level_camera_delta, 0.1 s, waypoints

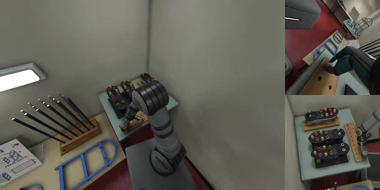R -121 674 273, 0 100 1, -83 0 -55, 5, tips 13 26 104, 14 51 105, 6 37 56. Base. Camera 1490, 0 75 66, 100 0 0

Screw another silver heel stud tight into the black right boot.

R496439519500502500495t501511497i501489496m500500498
